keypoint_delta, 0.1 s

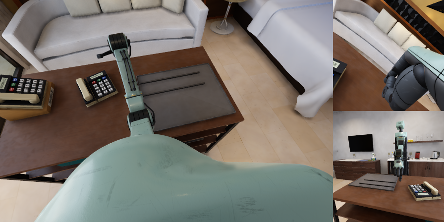R -272 581 682, -5 99 16, -34 -17 93, 0, tips 26 52 114, 22 71 152, 8 52 89, -14 49 80. Base. Head -20 60. Camera 1527, 0 87 49, 100 0 0

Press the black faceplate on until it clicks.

R500500500523512436477488564t494440535i498550497m500499501r500500500
